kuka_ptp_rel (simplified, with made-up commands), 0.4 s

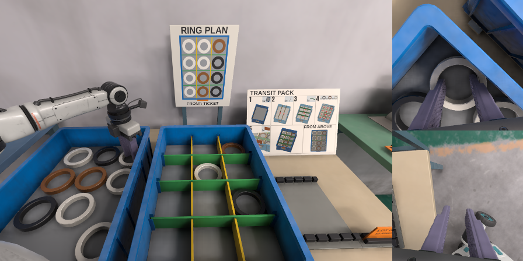R joints 105 84 -90 111 -84 103 -79, 370 -430 954, 0 0 -100, -96 -29 0, 28. L joints 70 69 -73 81 83 -87 1, 469 489 817, 0 1 -100, -17 -99 -1, 43. Torso joints 306. Base. Camera 148 41 1291, 72 38 -58, 47 -89 0

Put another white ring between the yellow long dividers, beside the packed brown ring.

R: PTP_REL {A1 0.00, A2 0.08, A3 0.00, A4 0.03, A5 0.00, A6 -0.02, A7 -0.05}
L: PTP_REL {A1 0.92, A2 0.24, A3 0.54, A4 0.45, A5 0.14, A6 -1.45, A7 0.14}
L: GRIP(51.4)
